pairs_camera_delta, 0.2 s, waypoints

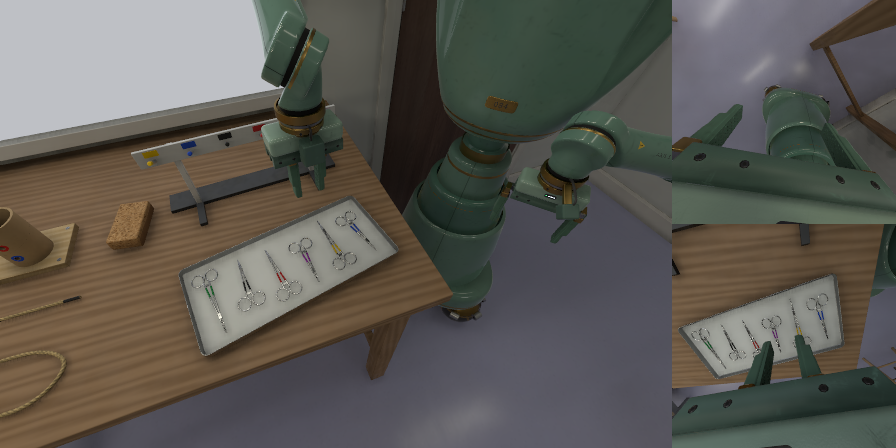R -48 -67 522, 1 64 77, 90 -34 27, 31. L 396 2 628, 2 63 78, -86 -38 33, 110. Camera 1299, -2 -63 -78

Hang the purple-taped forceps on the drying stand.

R: position x=+0 y=+0 z=+0 rotation rx=+0.1 ry=+0.1 rz=+0.0 | L: position x=+0 y=+14 z=+16 rotation rx=+0.0 ry=-0.1 rz=+0.0
